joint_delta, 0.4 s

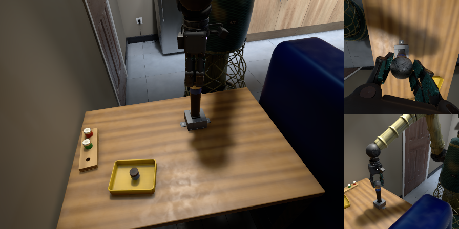R joints 148 -1 -16 95 12 -55 90, 768 -349 208, 0 0 -100, 94 -33 0, 49. Torso joints 455. Camera 1285 -481 546, -73 7 -68, 16 99 -7

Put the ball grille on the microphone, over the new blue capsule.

R479446445497587478727490
